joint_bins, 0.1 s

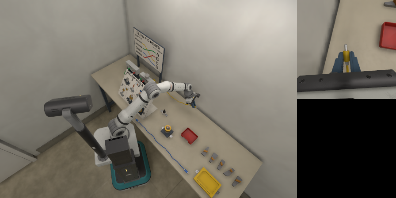R joints 75 43 78 -38 49 -94, 140 -694 1009, -39 -36 -85, -68 74 0, 14. Torso joints 527. Base. Camera -489 -99 2195, 55 -15 -82, -25 -97 1

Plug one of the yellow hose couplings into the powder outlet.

123 114 142 111 123 132 0 128 128 128 128
